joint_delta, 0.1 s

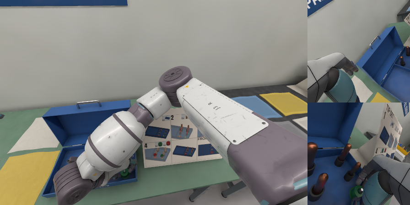R joints 106 -2 -116 116 -105 112 4, 413 94 37, 2 -7 -100, 49 -87 7, 34, tips 21 31 154, 30 86 155, 5 84 154. L joints 80 110 -52 125 108 -52 -10, 487 496 357, 1 1 -100, -90 44 -1, 119, tips 22 14 152, 30 -130 154, 6 -130 154. Torso joints 479. Base. Head -10 42. Camera 199 -14 648, 73 -13 -67, -17 -98 0

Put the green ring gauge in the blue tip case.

R500502500501499499500503t500500500i500499500m499507501 L500500501500499500501500 B500500500
